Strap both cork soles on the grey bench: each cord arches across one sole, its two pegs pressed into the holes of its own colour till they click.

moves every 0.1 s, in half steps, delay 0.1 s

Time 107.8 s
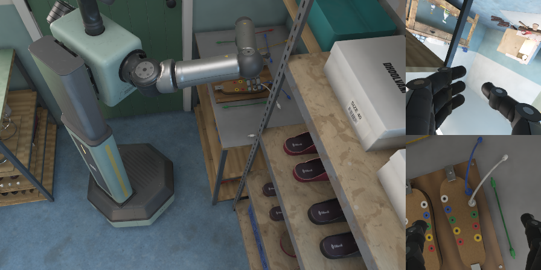C557 R574786525536593506498508400126t500424645i523603629m500574647r477601631e547696451 L333858507442506419579530446022t500521645i523481647m500481647r477481647e373779578

R504500444500504500500 B513511509
R504498444500504500500 B512511509
R502496446 B512510510
R502498446500504500500 B512510510
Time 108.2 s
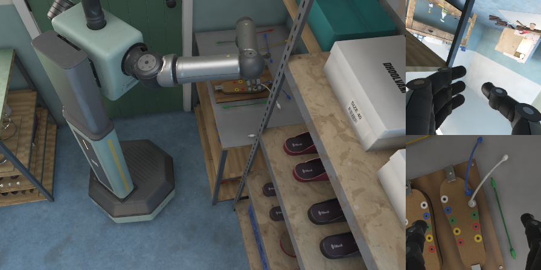C557 R574786525536593507498508400126t500424645i523603629m500574647r477601631e548698450 L332858512444506417580530448022t500521645i523481647m500481647r477481647e370779585

R504500448e496500460 B512510509
R504500448498504500500 B512510508
R502498452 B511509508
R502498456500504500500 B510509507
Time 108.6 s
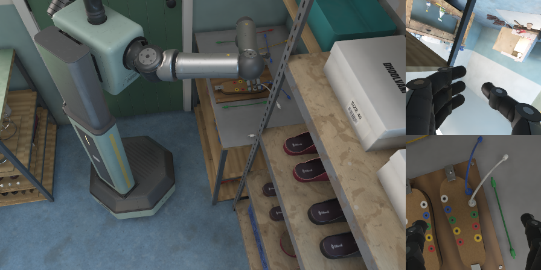C557 R574787525536593506498507400126t500424645i523603629m500574647r477601631e548699451 L331858517446506416581530450022t500521645i523481647m500481647r477481647e367779590

R502498456 B510508507
R502498462500502500500 B509507506
R503498466500502500500 B508507506
R503498470 B507506505
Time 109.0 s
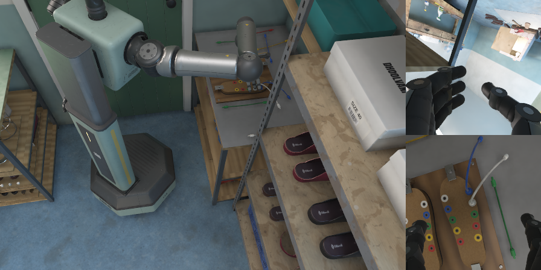C557 R574787525535593506498508400126t500424645i523603629m500574647r477601631e547701450 L330858520448506415582530452022t500521645i523481647m500481647r477481647e365779595

R499498474500502500500 B506505505
R499498478 B505504504
R501498484 B504503503
R500498490 B502502501
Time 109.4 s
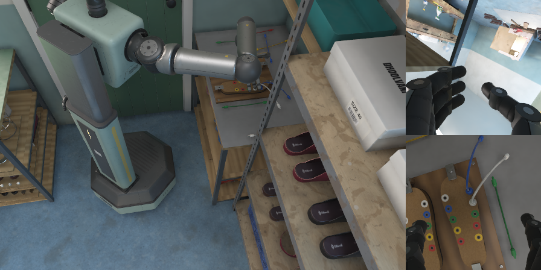C557 R574787526535593506498508400126t500424645i523603629m500574647r477601631e546702450 L330858522449506414583530453022t500521645i523481647m500481647r477481647e363779597

R498498494
hold
hold
hold
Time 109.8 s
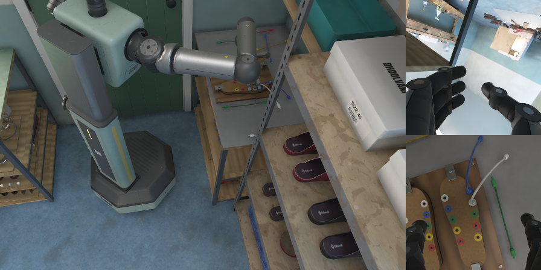C557 R574786525535593507498508400126t500424645i523603629m500574647r477601631e546703450 L329858523449506414583530453022t500521645i523481647m500481647r477481647e363779597

R498498500500502500500t500501500m500499500r500502498
R498494498504512498500t500504500m500496500
R500490494510524496500t500508500m500493500
R505490488516538497500t500510500m500490500
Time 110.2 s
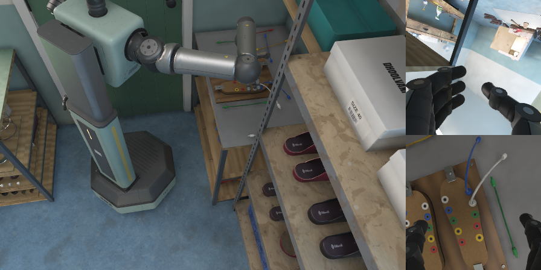C557 R574786525537593507489511401124t500428645i523603629m500570647r477600632e546703449 L330858523449506414583530453022t500521645i523481647m500481647r477481647e363779597

R509490486520550497500t500511500m500489500
R513490485522556499500t500510500m500489500
R515490485524558499500t500508500m500489500
R519492485526558501500t500506500m500489500
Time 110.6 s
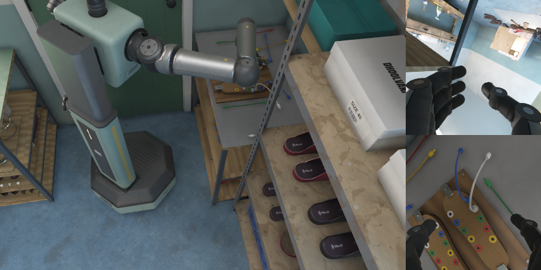C557 R577784522541591506452527417100t500440645i523603629m500557647r477600632e545704446 L329858523449506414583530453022t500521645i523481647m500481647r477481647e363779597

R519496485526558501500t500505500m500489500
R519498483526558503500t500506500m500489500
R519498483524558503500t500507500m500489500
R521498483524558503500t500508500m500489500
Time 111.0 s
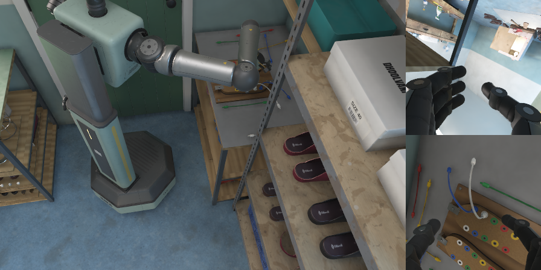C557 R582784518541591505422539451081t500445645i523603629m500544647r477600632e544706444 L329858523449506414583530453022t500521645i523481647m500481647r477481647e363779597

R523500485526558503500t500509500m500488500
R523502485526556505500t500509500m500488500
R521502483524558505500t500509500m500488500e498498498
R523502483524558503500t500509500m500489500e498494498
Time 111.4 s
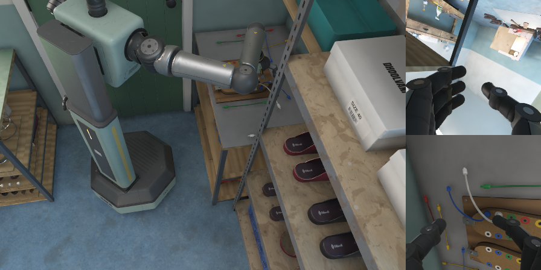C557 R587785515540591504409540498059t500454646i523603629m500531647r477600632e543706442 L330858523449506414583530453022t500521645i523481647m500481647r477481647e363779597

R523504485524556503500t500509499m500494499
R525506485524558505500t500509499m500495499
R523508485522558503500t500510500
R523508485524560503500t500511500m500498500
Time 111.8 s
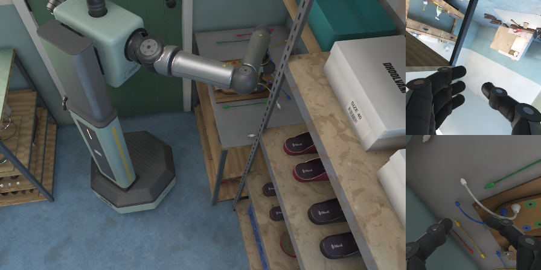C557 R593786511540592503417535543042t500464645i523603629m500524646r477600632e543707441 L330858523449506414583530453022t500521645i523481647m500481647r477481647e363779597

R523510485524558503500m500501500
R523510487522558503500t500510497i500498502m500483495r500501499
R523510487522558503500t500501500i500499500m500500501r500503497
R523510487522558503500t500503500
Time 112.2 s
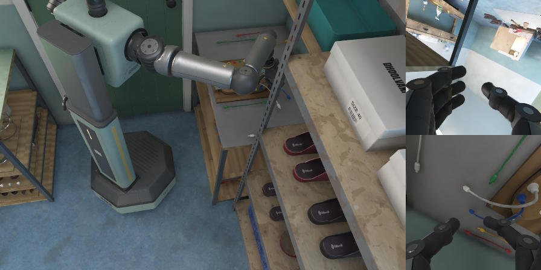C557 R599789509538592501444522580024t500474644i523602630m500515644r477599632e543707442 L330858523449506414583530453022t500521645i523481647m500481647r477481647e363779597

R523514487522560503500t500502501i500501499m500508502
R522514489520558503500i500502498r500503497
R522514489520560505500i500503498
R520514489520558505500i500504496
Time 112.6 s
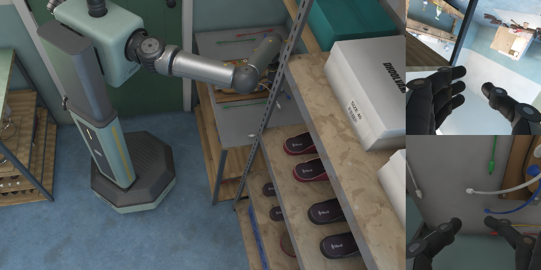C557 R604793506536593499484507599030t500475645i523600632m500523646r477599632e544708444 L330858523449506414583530453022t500521645i523481647m500481647r477481647e363779597

R521518487520560505500i500503497r500503498e505498518
R521518487518560507500e507496522
R518516491518560507500r500504496e509500526
R516518489516560511500r500502498e509502528
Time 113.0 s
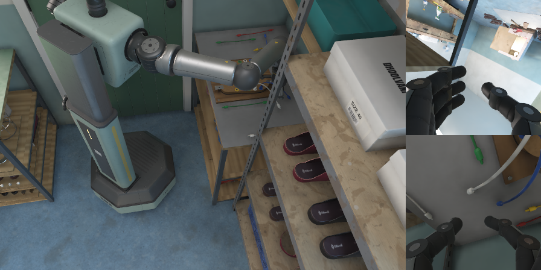C557 R609797503530595497530493595030t500476645i523603629m500523646r477601631e546708448 L330858523449506414583530453022t500521645i523481647m500481647r477481647e363779597

R517520487513556513500e509502532
R515522485511544513500
R511520482509534514500
R509516484507522512500
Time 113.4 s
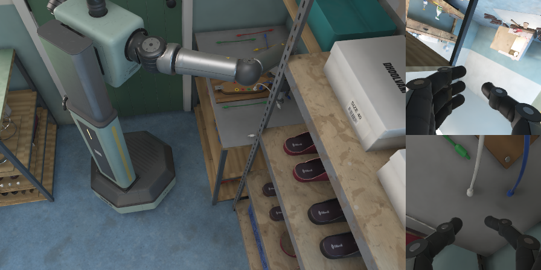C557 R613802500519598497562491578030t500476645i523603629m500523646r477602629e547709454 L330858523449506414583530453022t500521645i523481647m500481647r477481647e363779597

R505514486504510510500
R502506492
R498500496
hold
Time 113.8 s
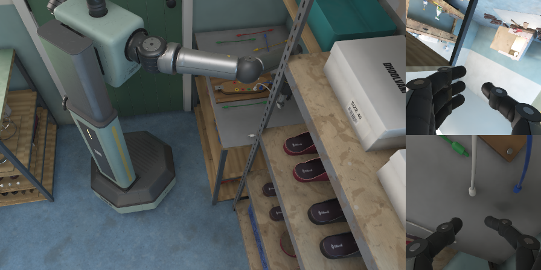C557 R614805498514599497566493575030t500476645i523603629m500523646r477602629e548710457 L330858523449506414583530453022t500521645i523481647m500481647r477481647e363779597

hold
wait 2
R498496502
R496494502
hold
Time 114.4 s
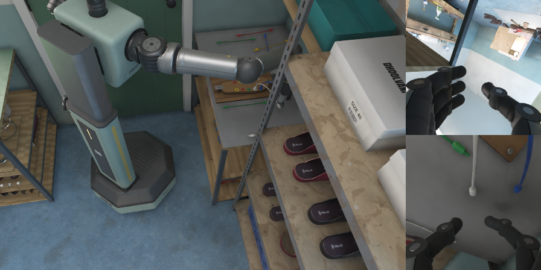C557 R613805498514599498565492575030t500476645i523603629m500523646r477602629e548710457 L330858523449506414583530453022t500521645i523481647m500481647r477481647e363779597

hold
hold
R485512511498502498500
R475528523496504494500
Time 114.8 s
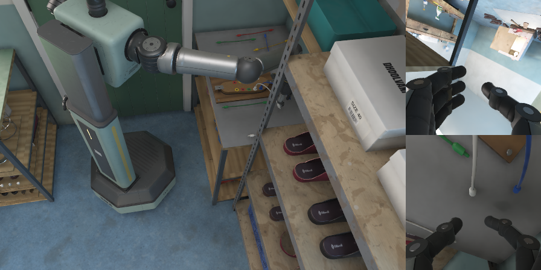C557 R612806499515599497566492575030t500476645i523603629m500523646r477602629e548710457 L330858523449506414583530453022t500521645i523481647m500481647r477481647e363779597

R473530527494504494500
R475524523494502494500
R483514515
hold
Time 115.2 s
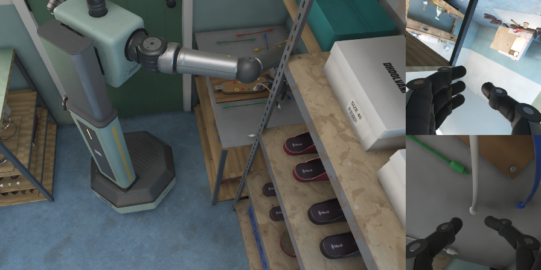C557 R608811504519598493567492574030t500476645i523603629m500523646r477602629e548712459 L330858523449506414583530453022t500521645i523481647m500481647r477481647e363779597

R496496498500500500500
R498496498
R498498500
R500510500
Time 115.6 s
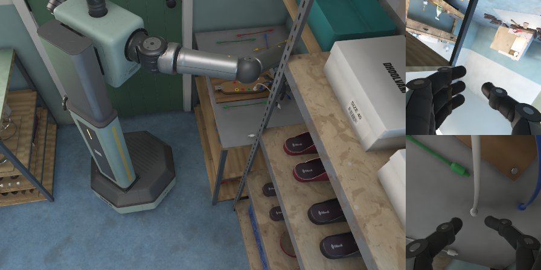C557 R608811504519598493567492574030t500476645i523603629m500523646r477602629e548712459 L330858523449506414583530453022t500521645i523481647m500481647r477481647e363779597

R502522500498500500500t500501500m500499500
R502526498t500503499m500496499
R502524498t500509497i500496504m500486496r500496504
R502516498t500502500i500500501m500498500r500501500
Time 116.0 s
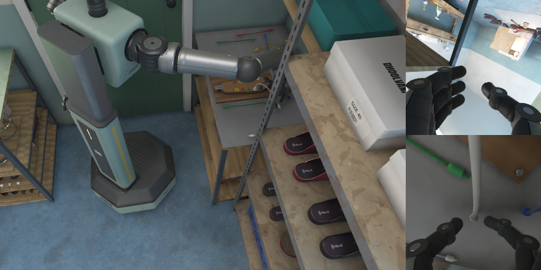C557 R609817504518598492567493574024t500478644i523602629m500519645r477602630e549714461 L330858523449506414583530453022t500521645i523481647m500481647r477481647e363779597

R500508498t500502500m500497500r500500499
Rt500511497i500499501m500486495r500499501
Rt500499501i500501499m500500501r500501499
Rt500507498i500499501m500490497r500500499
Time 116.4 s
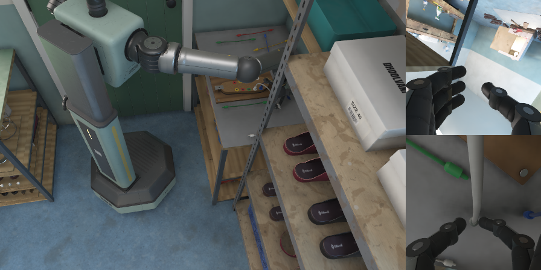C557 R609818504519598492567493574010t500484643i523601631m500511644r477600632e549715462 L330858523449506414583530453022t500521645i523481647m500481647r477481647e363779597

Rt500514495i500497503m500481492r500498501
Rt500524488i500494505m500467479r500495504
Rt500524488i500492506m500468480r500495504
Ri500493505m500468480r500496503
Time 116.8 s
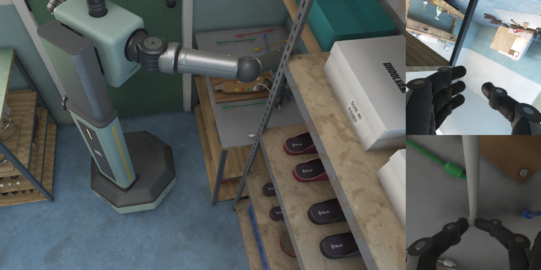C557 R609818504519598492567493574006t500485643i523597634m500509643r477594637e549715462 L330858523449506414583530453022t500521645i523481647m500481647r477481647e363779597

Rt500523488i500494505r500497502
Ri500493504
Ri500493504r500499501
hold
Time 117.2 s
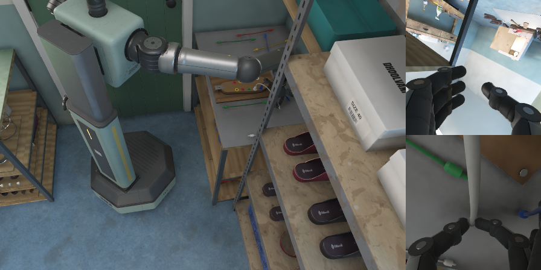C557 R609818504519598492567493574006t500486643i523587641m500509644r477588641e549715462 L330858523449506414583530453022t500521645i523481647m500481647r477481647e363779597

Rt500523488i500494503
Ri500494503
R498496500
R501482514498496498500i500495502
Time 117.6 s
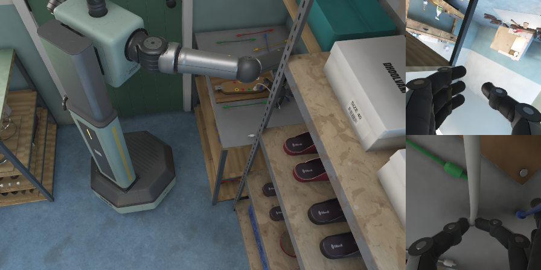C557 R609818504519598492567493574006t500486643i523581644m500509644r477589640e549714462 L330858523449506414583530453022t500521645i523481647m500481647r477481647e363779597

R507464532498492496500
R506442548494478494500
R502426558488460491500e503466532
R492422558482446489500e501460526
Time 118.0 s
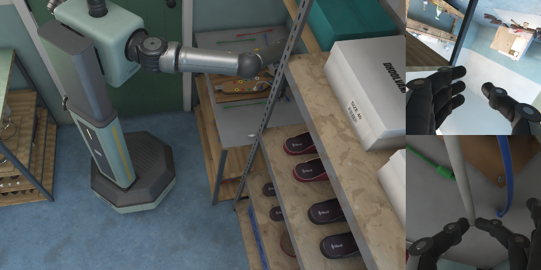C557 R611807513524597492553494585006t500486643i523578645m500509644r477589640e549710467 L330858523449506414583530453022t500521645i523481647m500481647r477481647e364779597

R482430549478440489500e499464518
R476442537476436491500e498470508
R473446533476432491500
R469456529476432493500
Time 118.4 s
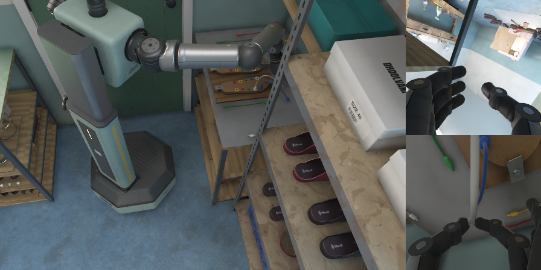C557 R607794523536593491507507599006t500486643i523578645m500509644r477589640e549703468 L330858523449506414583530453022t500521645i523481647m500481647r477481647e363779597

R465462527476432495500
R465470527476432497500
R463474526476432497500
R463482524476432497500e498486498
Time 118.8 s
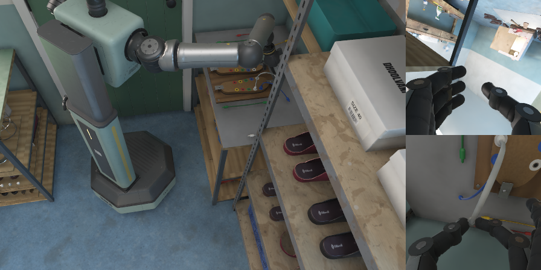C557 R600787529542590494458525587006t500486643i523578645m500509644r477589640e549700466 L329858523449506414583530453022t500521645i523481647m500481647r477481647e363779597

R463488522476432497500e498486498
R467496521476432497500e498490498
R469500521474432497500
R469506523472432497500
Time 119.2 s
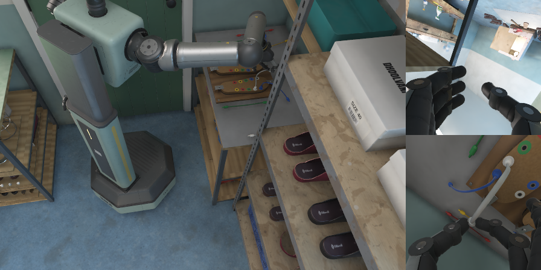C557 R593786534546589500422540549006t500486643i523578645m500509644r477589640e548698465 L329858523449506414583530453022t500521645i523481647m500481647r477481647e363779597

R471508523470434497500
R473514521466436497500
R475518521464436498500
R479522521460440502500e499486562
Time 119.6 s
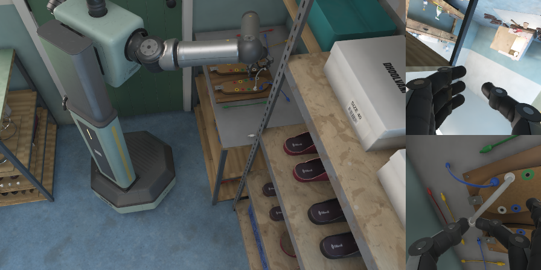C557 R587790539547588501412547495006t500486643i523578645m500509644r477589640e549697470 L329858523449506414583530453022t500521645i523481647m500481647r477481647e363779597

R481524523454444504500
R483526525448450508500
R483532523443454514500
R489534524443460516500
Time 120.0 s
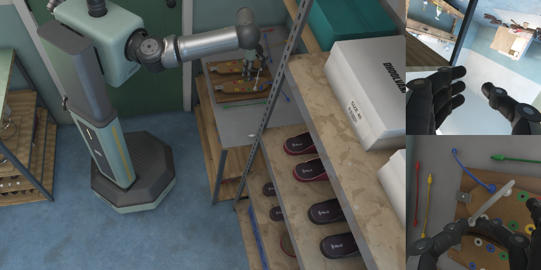C557 R584796544543589485421529447006t500486643i523578645m500509644r477589640e547695492 L329858523449506414583530453022t500521645i523481647m500481647r477481647e363779597

R491536524443466518500
R493536524451474518500
R497534522461480516500
R501530516474488511500
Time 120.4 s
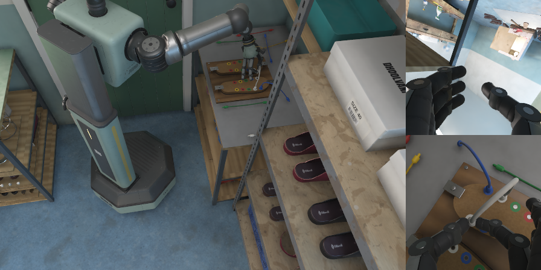C557 R583805548537584461433495426006t500486643i523578645m500509644r477589640e538703518 L329858523449506414583530453022t500521645i523481647m500481647r477481647e363779597

R503524512484494507500
R502512506492498504500
R500502500
hold
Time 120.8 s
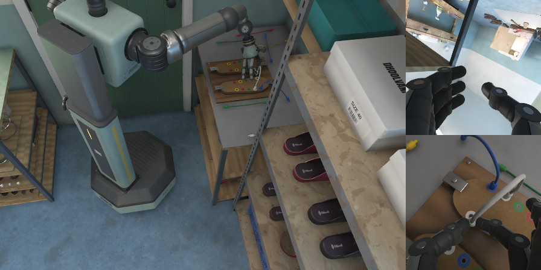C557 R584808550535582455435487425006t500486643i523578645m500509644r477589640e533710526 L329858523449506414583530453022t500521645i523481647m500481647r477481647e363779597

hold
R500498498
hold
R502498496
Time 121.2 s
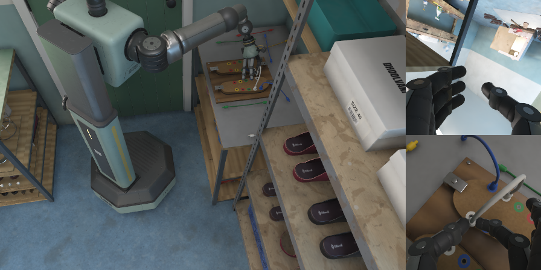C557 R584808550536582455435487425006t500486643i523578645m500509644r477589640e533710526 L329858523449506414583530453022t500521645i523481647m500481647r477481647e363779597

R510498490
R517498487
R517500487
R513500489
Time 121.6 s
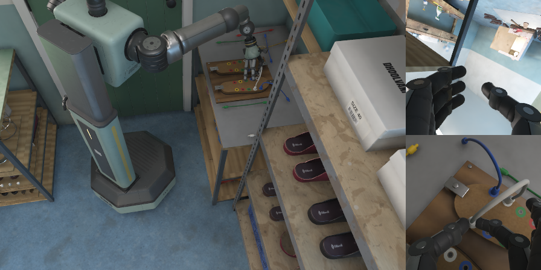C557 R587808548536582455435487425006t500486643i523578645m500509644r477589640e534710525 L329858523449506414583530453022t500521645i523481647m500481647r477481647e363779597

hold
hold
hold
R496498500
R494502500
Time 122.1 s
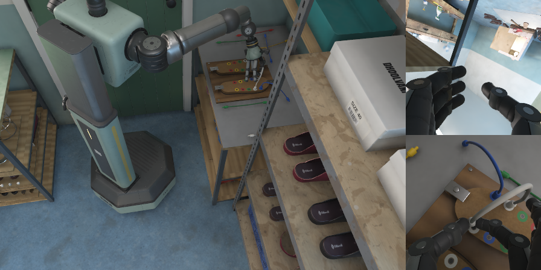C557 R588808548536582455435487425006t500486643i523578645m500509644r477589640e534710525 L329858523449506414583530453022t500521645i523481647m500481647r477481647e363779597

R490506500500498498500
R490506500
R490504500
R490506502
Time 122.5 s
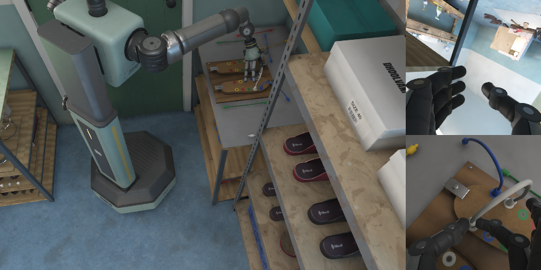C557 R586810548537582455436488424006t500486643i523578645m500509644r477589640e534710525 L329858523449506414583530453022t500521645i523481647m500481647r477481647e363779597

R492508500
R496508498
R498508498
R500508498
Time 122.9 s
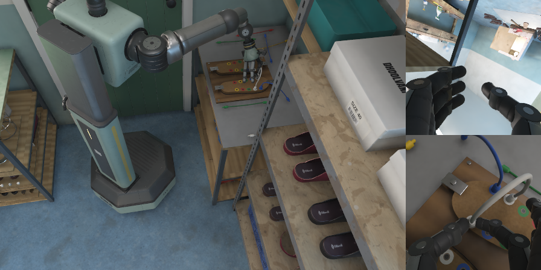C557 R585812548537582455436488424006t500486643i523578645m500509644r477589640e534712525 L329858523449506414583530453022t500521645i523481647m500481647r477481647e363779597

R500508498
R498510498
R498512498
R498514496
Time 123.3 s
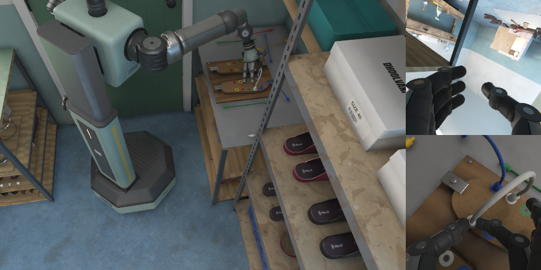C557 R585813549537582455436488424005t500486643i523578645m500509644r477589640e533713526 L329858523449506414583530453022t500521645i523481647m500481647r477481647e363779597

R500498498
hold
R500498496
hold
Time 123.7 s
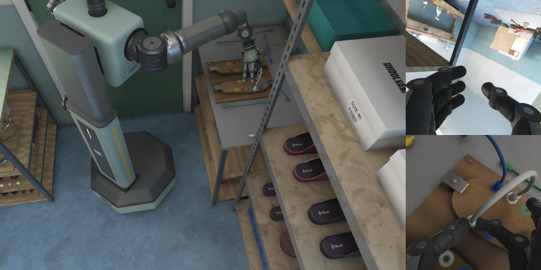C557 R586813549537582455436487425006t500486643i523578645m500509644r477589640e533713526 L329858523449506414583530453022t500521645i523481647m500481647r477481647e363779597

hold
hold
R498506498t500527485m500462473
R498514498t500534477m500454460
